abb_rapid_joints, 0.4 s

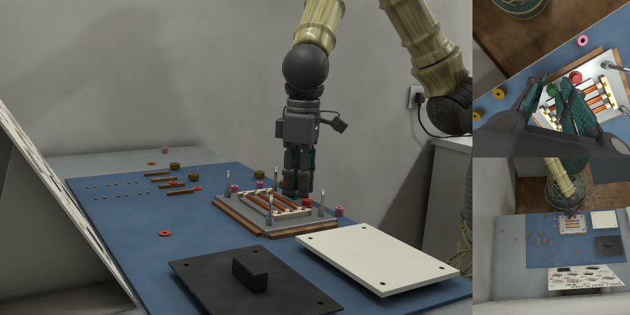R joints 150 17 19 113 -33 -47 -92, 671 -178 50, -1 0 -100, 82 57 -1, 28. Torso joints 422. Base. Camera 1327 525 342, -56 -79 -24, -82 57 3
MoveAbsJ [150.2,17.1,18.8,112.9,-33.1,-47.4,-91.7], vmax, fine, tool0;
g_MoveTo 27.5;
Set_torso [421.6];
Set_base [0.0,0.0,0.0];

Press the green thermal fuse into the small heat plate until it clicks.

MoveAbsJ [150.8,14.7,16.4,112.4,-28.9,-46.1,-82.5], vmax, fine, tool0;
g_MoveTo 27.4;
Set_base [-0.2,0.0,0.0];
